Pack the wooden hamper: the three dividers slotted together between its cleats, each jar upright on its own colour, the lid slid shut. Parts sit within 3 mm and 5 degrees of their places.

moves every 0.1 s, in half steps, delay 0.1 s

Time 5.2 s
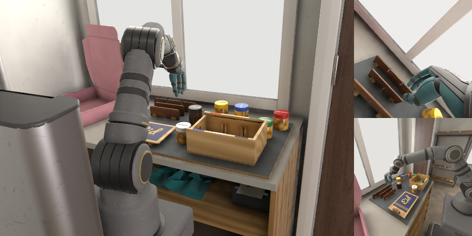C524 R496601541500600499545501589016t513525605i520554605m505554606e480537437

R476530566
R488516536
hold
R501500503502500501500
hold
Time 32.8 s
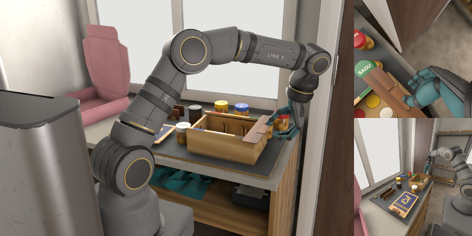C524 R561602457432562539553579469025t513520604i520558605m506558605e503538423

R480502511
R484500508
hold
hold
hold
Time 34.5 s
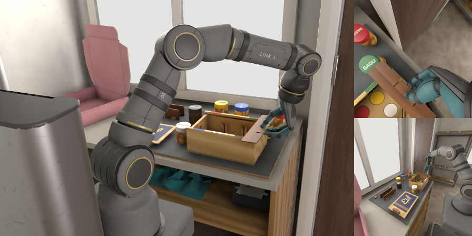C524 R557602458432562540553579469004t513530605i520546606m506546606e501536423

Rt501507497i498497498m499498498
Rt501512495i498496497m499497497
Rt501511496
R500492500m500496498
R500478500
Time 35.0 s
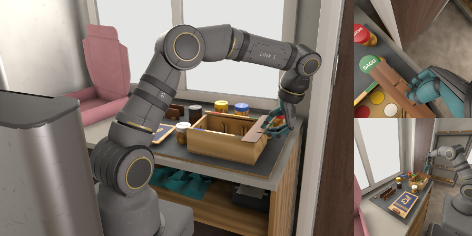C524 R557602458432562540553579469001t513531604i520544605m505545605e501536423

R502464501
R502456501i499496499
R500452500
R500454500
R500464500
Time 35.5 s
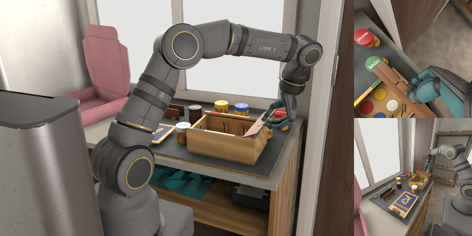C524 R557595458432562540553579469000t513532604i520544605m505544604e500535422

hold
hold
hold
hold
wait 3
R493498506498488495500
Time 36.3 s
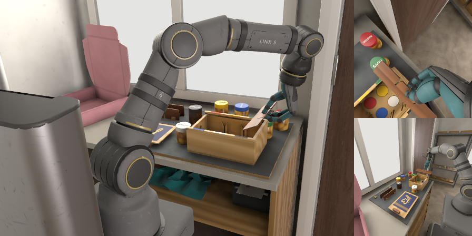C524 R557591458432562540553579469000t513532604i520544605m505544604e499535421

R485496511494478487500
R477494519491468479500e468488511
R475494520490464477500
R474496522491460475500
R473496519492460473500
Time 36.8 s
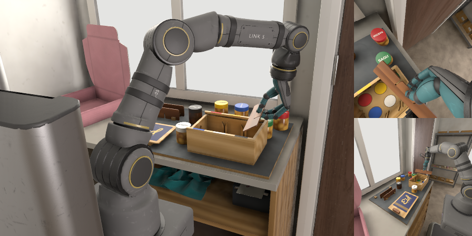C524 R553590461434572522569569478000t513532604i520544605m505544604e494532422

R473496519493460474500
R474496517494460472500
R475496518496460472500
R475496518499460471500
R474496515501460472500
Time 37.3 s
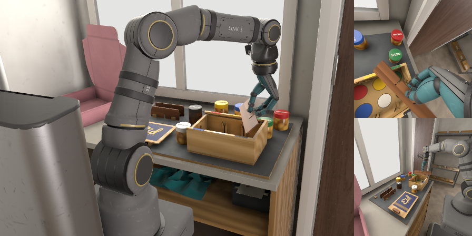C524 R548590464446584503584555496000t513532604i520544605m505544604e487529420

R474496515502460473500t500509497
R474496515504460474500
R474498515504460474500
R475498514507460473500
R478498513509460473500
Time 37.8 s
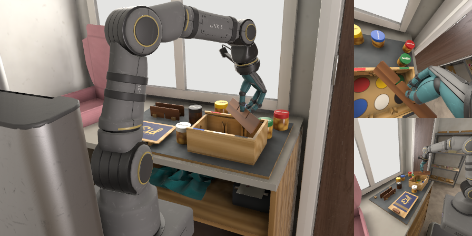C524 R543590467466594491590535525000t512532604i520544605m505544604e478524410

R478496513511460474500
R478498513512460477500
R477498510512460477500
R478498511513460477500
R478498511516460476500
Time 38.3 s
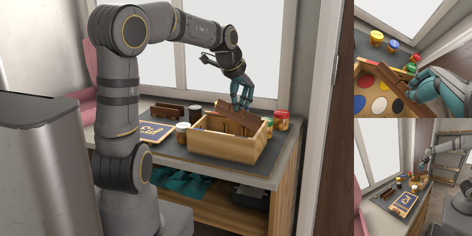C524 R539590469485598492584517551000t512532604i520544605m505544604e474522402

R478498511517462479500
R479498509519462480500
R480498507521460480500
R482500508520460482500
R482500508522460483500
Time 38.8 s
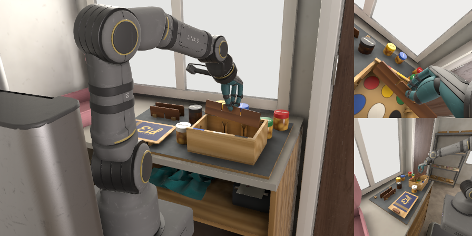C524 R535589471503600505565494576000t512532604i520544605m505544604e471522389

R484500507521464485500
R485500505520468489500
R490500503514478493500
hold
hold
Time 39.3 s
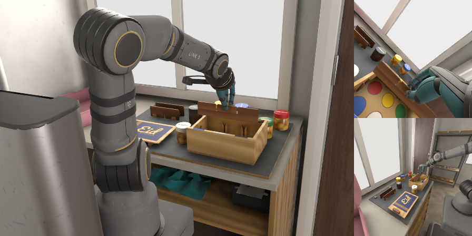C524 R532589473508598519547480586000t512532604i520544605m505544604e474523381

hold
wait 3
R501510503
R502518501
R502526501
R502526501
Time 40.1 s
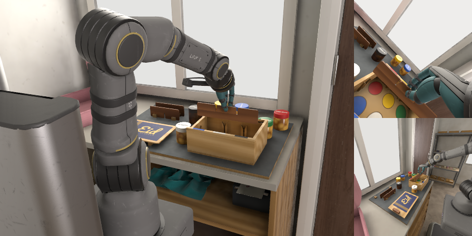C524 R532591473508598519547480586000t512532604i520544605m505544604e475523381

R504528500
R505530498
R506528496
R504524500
hold
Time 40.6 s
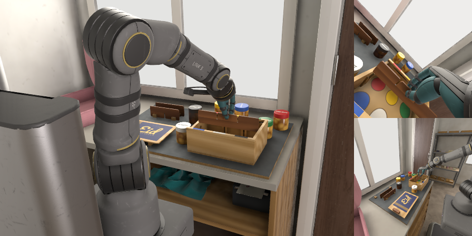C524 R533597472508598519547480586000t512532604i520544605m505544604e478523382

R502508501
hold
Rt499509497m500498499
hold
hold
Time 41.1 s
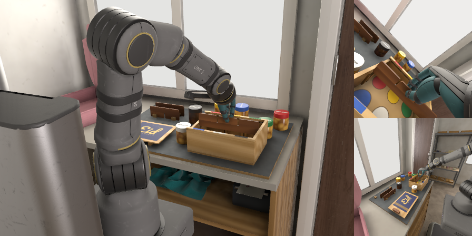C524 R533599472508598519547480586000t512532604i519544605m506544604e479523383

hold
hold
Rt501508497m499496499
hold
hold
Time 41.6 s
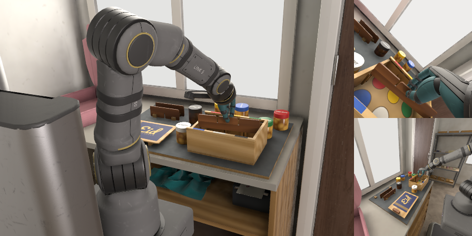C524 R533599472508598519547480586000t512533604i519544605m506545605e478523383

R499498502500510500500
R499500502501518503500
R499508502
R502518501
R502530501
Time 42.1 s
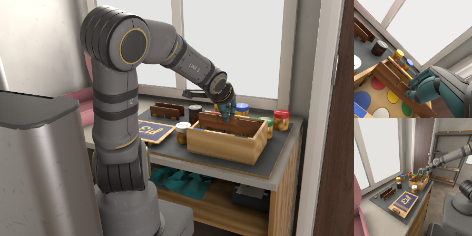C524 R533599472509598518553480582000t512532604i519544605m505545605e475523385

R502538501
R499546502
R499550502
R501546503
R500538500
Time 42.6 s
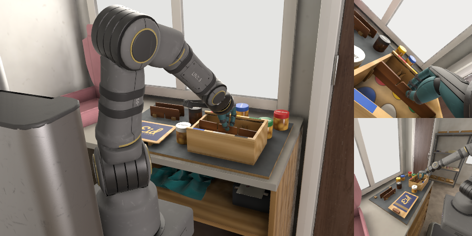C524 R533607472508598519554480582000t511533603i519544605m505545605e480523387

R500524500
hold
R502502501500502500500
R502500501
hold
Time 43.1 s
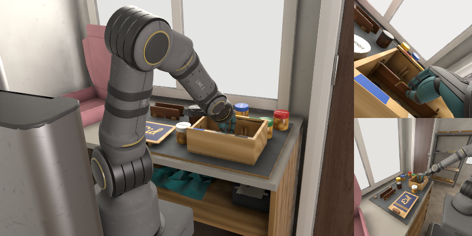C524 R533612472508598519554480582000t512533603i519544605m505545605e484524388

hold
R502498501t501504499i500498499m500498499
R502496501t500499500i500500501m500499500
Ri500501500m500501500
R499494502t500499500i500502500m500502500
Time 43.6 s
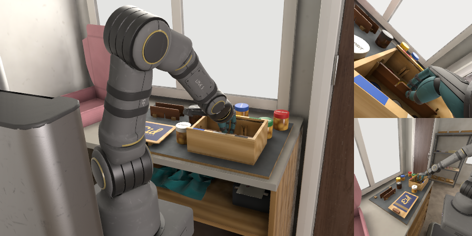C524 R533611472509598519554480582001t511531604i520544606m505545605e484524388

R499482502t500498500i500503499m500503500
R499462502t500497500i500504500m500503500
R496436509497498501500t500494500i500507500m500507500
R488420519t501496500i500507500
R469428546492496503500
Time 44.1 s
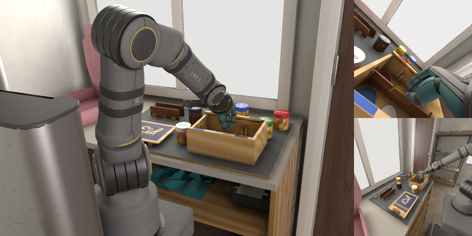C524 R532604473508598518554480582011t511527604i520550605m505550605e479523388

R446448573492496503500
R429474596490496504500t501499501
R419490609491496505500
R417498615491496505500
R414502616491494505500
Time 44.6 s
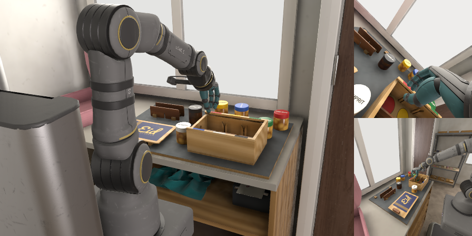C524 R518596492505599511552488585016t513525605i520554605m505554605e472521399

R414506616492494503500
R414508616492496503500
R417512615494496504500e497522594
R419514614494496504500
R421522610492496503500
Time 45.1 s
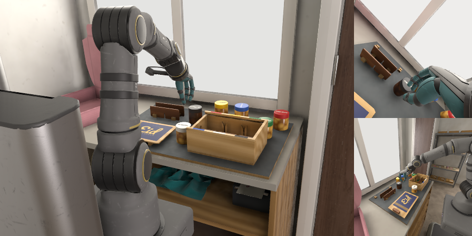C524 R502597514502600505549494587016t513525605i520554605m505554605e473524414

R426530602492496503500
R442536578494496504500
R462538551497496503500
R483526526
R495514511
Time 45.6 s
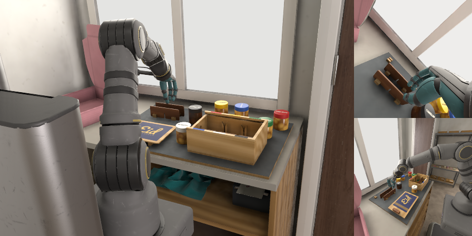C524 R489604531500600500547500588016t513525605i520554605m505554605e470532432

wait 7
R503498499
hold
hold
hold
R502516496
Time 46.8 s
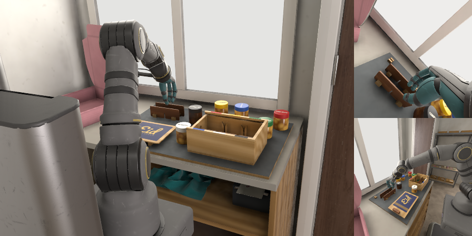C524 R488605532500600500547500588016t513525605i520554605m505554605e470533433

R502534496
R502546496
R501544498
R500530500
hold
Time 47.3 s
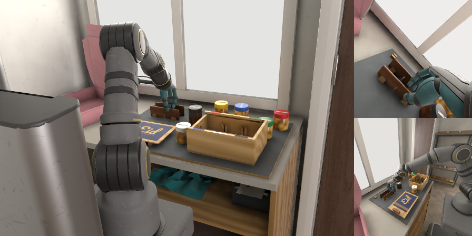C524 R488612532500600500547500588016t513525605i520554605m505554605e470534435

hold
R503500499
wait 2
Rt500506500i500496501m500495500
hold
Rt500506500i500495500m500495500
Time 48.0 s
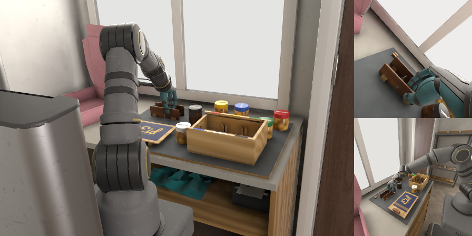C524 R488613532500600500547500588013t513527605i520552606m505552605e469535436

Rt500506500i500493500m500495500
Rt500506500i500493500m500495500
Rt500506500i500494500m500495500
R503488499t500503499i500497499m500499499
R503472499t500507497i499497498m500498498
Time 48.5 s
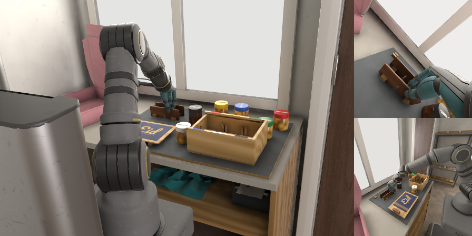C524 R488613532500600500547500588000t513533606i520545607m505546606e469535436

R507442494500496500500t501512495i499495497m500496497
R512414486500488500500t501513495i499496498
R523398470499478502500i499497497
R536404454501466503500i499497498
R544422445501458503500
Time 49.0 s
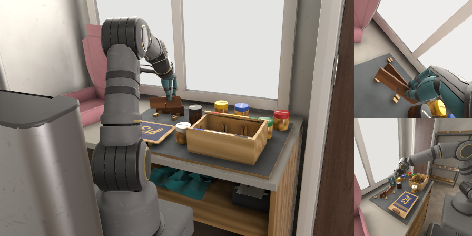C524 R491599529500600500540500592000t512534605i520544606m506546605e472531430

R548444440502454501500
R548460440502452501500
R548472440501452503500
R548480440501452503500
R547484442501450503500
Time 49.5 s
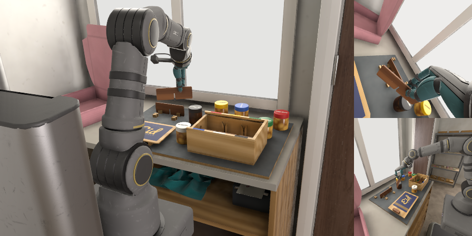C524 R500588516498600501508499600000t512534604i520545606m506546605e479525417

R545490443501450503500
R544492445501450503500
R544494445501452503500t502510496m499495498
R546498445501452503500
R546500445501452503500
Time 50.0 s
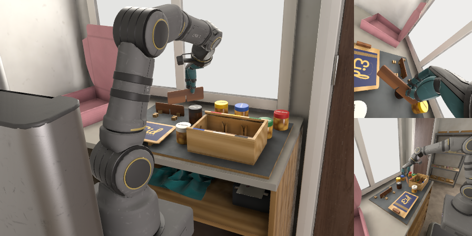C524 R510586504496600501473498596000t513534604i520545606m506546605e483525413

R543500446501452503500
R541500447498452504500
R540502449498452504500
R542504450498452504500
R542504450499452502500
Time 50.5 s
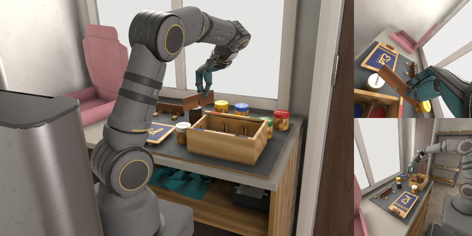C524 R519587492493600499438496579000t513534604i520545606m505546605e492528414

R539506451499452502500
R537508452499452502500
R535514456498456504500
R530518465498462504500
R521518474497472501500
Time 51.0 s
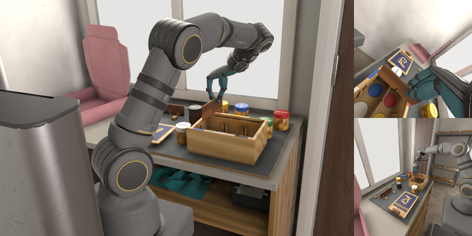C524 R527589482492600497416495554000t513534604i520545606m505546605e501533416

hold
hold
hold
hold
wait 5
R499500502
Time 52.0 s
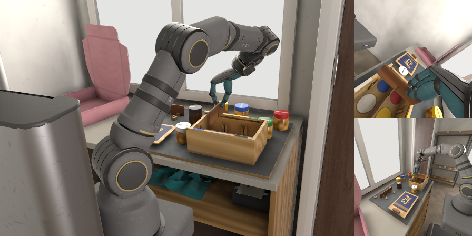C524 R528590480493600496413496548000t513534604i520545606m505546605e502535417

hold
hold
R502506501500504506500
R502512501498506510500
R504520502
R501522503
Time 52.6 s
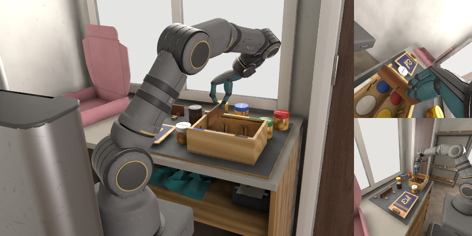C524 R528592481489599495414493550000t513534604i520545606m505546605e504536418

R502520505
R503514508
R502512505503500497500
R500514500508500497500
R498520495510500496500
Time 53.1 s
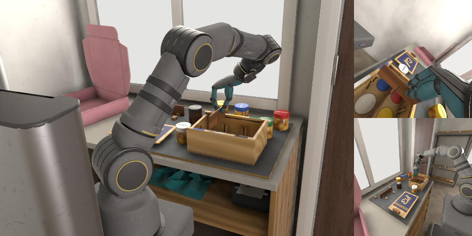C524 R529595482489599496414493551000t513534604i520545606m505546605e504537418

R498524495509500495500
R499520497
hold
hold
hold
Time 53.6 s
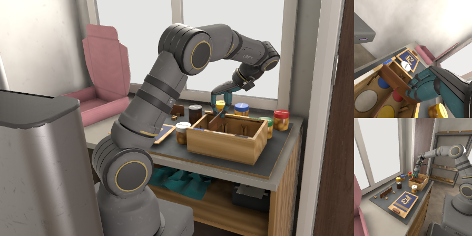C524 R528599481491600500414492550000t513534604i520545606m505546605e503535417

Rt503510496i498494497m500495497
hold
hold
hold
hold
R502500501500494500500
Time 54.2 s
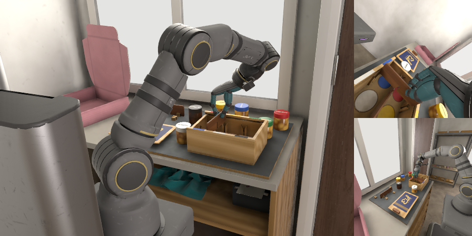C524 R528599481492600500414493550000t514534604i519546605m506545604e503535417

R502502501500488500500
R502508501500488500500t501510497
R500516500500492500500
R500526500
R500536500
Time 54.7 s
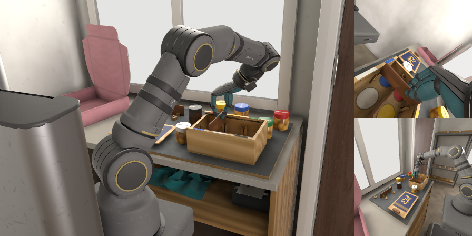C524 R529601481492600500411493545000t513534604i519545605m506545604e505537418

R500546500
R500550500
R500546500
R500536500
R500522500
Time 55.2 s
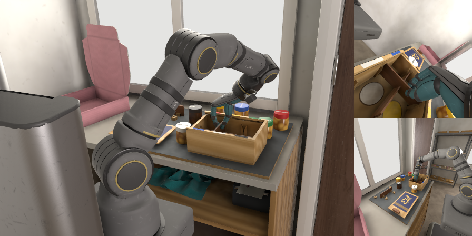C524 R528610481491600500411493545000t513534604i519545605m506545604e507539419

hold
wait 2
R501498503t500505498i500497499m499498499
Rt501500500i500500501m500499500
Rt500499500i500501500m500501500
R500494500t500498500i499502500m500502500
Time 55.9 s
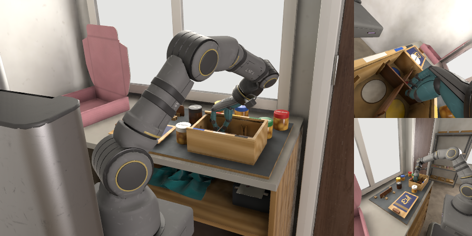C524 R528612481492600500411493545000t513533604i520546606m505546605e507539419

R500482500t500498500i500503500m500503500
R500464500500502500500t500497500i500503500m500503500
R497446507501512498500t500494500i500506500m500506500
R492436514501526498500t499494500
R482440529501538498500i500504500
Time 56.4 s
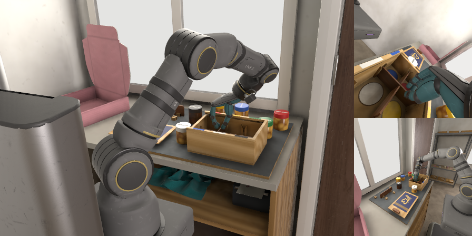C524 R528606482492600500413493548010t513528605i519551606m506551605e504536418

R472448543501544498500
R464462557498546499500m500501501
R461474564499548497500i501500500
R460482566499548497500
R458488567501548498500
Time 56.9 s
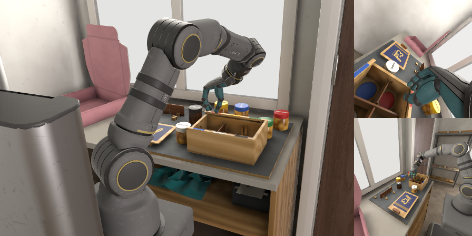C524 R522597492494600502432495573016t513525605i520554606m506554605e496531416

R458492567501548498500
R460496568501548498500
R460498568501548498500
R460500568499548497500
R459502570499548497500
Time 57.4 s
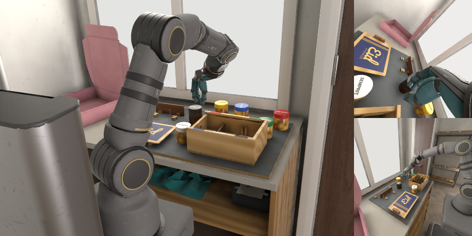C524 R514596505496600503459496591016t513525605i520553606m506554606e490528417

R459502570499548497500
R457502569501546498500
R459502570500546500500
R459506570500548500500
R460508568498548499500
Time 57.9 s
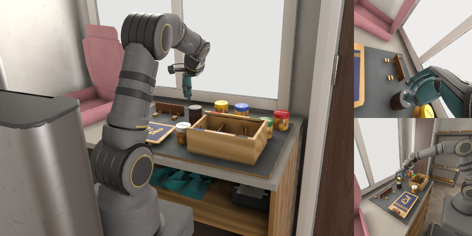C524 R505596519499600502492498600016t513525605i520553606m506554606e484529422

R458510567499548497500
R458514567499548497500
R460522566498548499500
R464528561500548500500
R473534545500542500500
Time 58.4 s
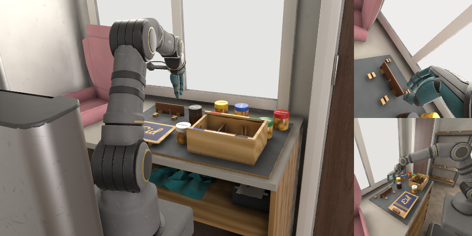C524 R495600535500600500529500596016t513525605i520553606m506554606e473535436

R482532529500534500500
R492524514
R498512506500510500500
hold
hold
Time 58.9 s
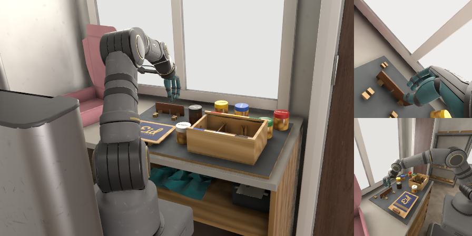C524 R492605540500600500546500589016t513525605i520553606m506554606e468539441

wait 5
R503498499
hold
hold
R504516500
R506534500
R506546500
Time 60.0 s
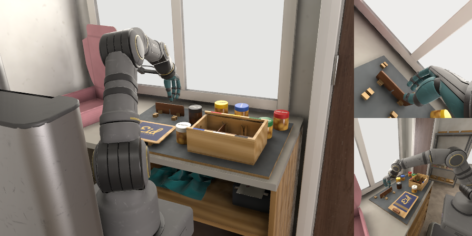C524 R492606540500600500547500588016t513525605i520553606m506554606e468540441

R504546500
R504530502
R502516501
hold
hold
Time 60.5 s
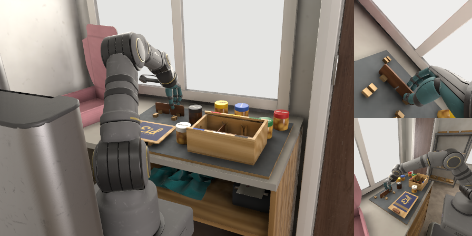C524 R493613541500600500547500588016t513525605i520553606m506554606e468541443

hold
Rt500503500i500496500m500496500
Rt500506500i500494500m500494500
Ri500494500
Rt500505500i500493500m500494500
Rt500505500i500493500m500494500
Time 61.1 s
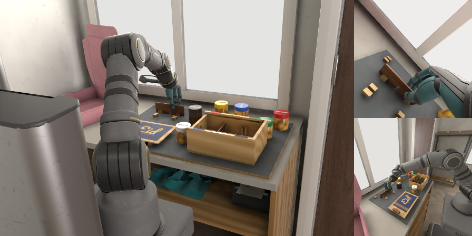C524 R493613540500600500547500588006t513530605i520548606m506548606e468541443

Rt500505500m500494500
R503496499t500503499m500497499
R503480499t501505498i498496498
R504458495500502500500t501510496i498495498m499497497
R511426483500508500500t501513495i498494497m499496497
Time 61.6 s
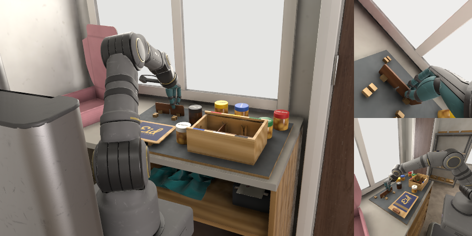C524 R493613540500600500547500588000t513531605i521544606m506544606e468541443

R521406465502516501500
R536406439502530501500m500495498
R546422419502540501500i498494498
R553446407502546501500m499494497
R554464405502548501500
